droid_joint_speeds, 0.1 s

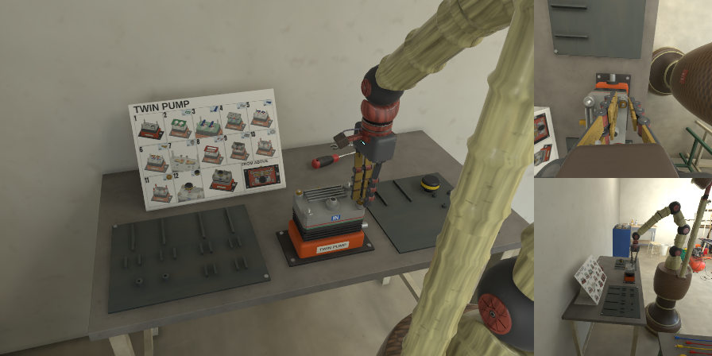R joints -9 -7 32 110 0 45 88, 459 69 970, 0 -1 -100, -98 -20 0, 22. Torso joints 175. Base. Camera -275 417 1582, 80 -12 -59, -15 -99 0

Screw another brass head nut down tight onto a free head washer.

[0.03, -0.06, -0.08, -0.01, 0.00, 0.15, -0.03, 0.83, 0.000, 0.000, 0.000, 0.00]
